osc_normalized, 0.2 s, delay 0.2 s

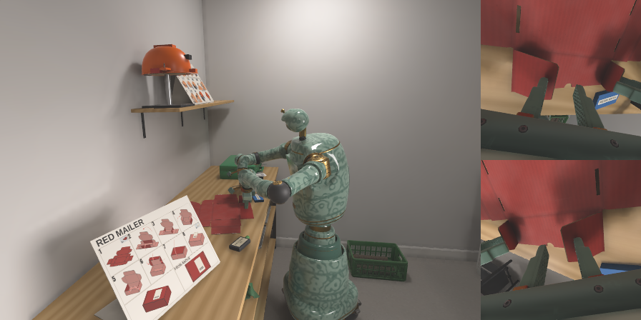R 446 -75 72, 0 49 -87, 0 -87 -49, 38. L 446 72 71, 1 -50 -87, -2 -87 50, 38. Base. Camera 563 1564 668, -6 -97 -23, -100 7 -3

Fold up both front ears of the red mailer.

[0.006, 0.032, -0.081, -0.085, -0.002, 0.000, 0.64, -0.001, -0.032, -0.076, 0.084, 0.004, 0.006, 0.63, 0.000, 0.000, 0.000]
